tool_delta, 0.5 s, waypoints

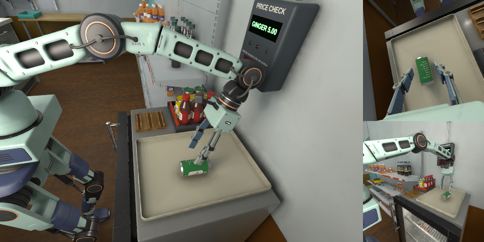R 73 433 367, -39 91 -18, -21 10 97, 66. Base. Camera 536, 3 64 77, 100 -5 0

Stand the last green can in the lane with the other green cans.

R473496562501501500500 B500500500
